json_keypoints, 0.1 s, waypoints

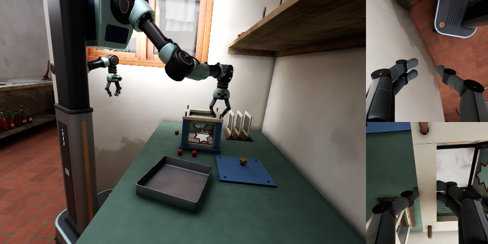R 441 -503 190, 0 1 -100, -56 83 0, 24, tips 0 -20 144, 12 21 146, -12 21 146. L 263 257 204, 2 2 -100, -99 -11 -2, 32, tips 0 25 145, 12 -24 147, -12 -24 147. Base. Camera -491 -985 437, 76 59 -28, 63 -77 7
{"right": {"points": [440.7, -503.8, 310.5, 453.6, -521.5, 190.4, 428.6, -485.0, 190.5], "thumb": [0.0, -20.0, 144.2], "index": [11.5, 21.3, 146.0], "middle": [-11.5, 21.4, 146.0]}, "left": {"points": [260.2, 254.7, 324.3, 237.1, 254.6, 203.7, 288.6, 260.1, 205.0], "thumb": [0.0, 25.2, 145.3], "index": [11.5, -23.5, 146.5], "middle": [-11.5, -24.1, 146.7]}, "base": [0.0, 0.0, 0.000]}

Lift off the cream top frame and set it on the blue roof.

{"right": {"points": [445.2, -509.9, 326.1, 449.2, -515.1, 205.3, 432.4, -490.4, 207.4], "thumb": [0.0, 14.6, 124.4], "index": [11.5, -7.0, 133.5], "middle": [-11.5, -6.9, 133.5]}, "left": {"points": [260.3, 254.9, 324.2, 236.7, 254.6, 203.6, 289.4, 260.2, 204.9], "thumb": [0.0, 25.1, 145.2], "index": [11.5, -23.1, 146.8], "middle": [-11.5, -23.8, 146.7]}, "base": [0.1, 0.0, 0.001]}
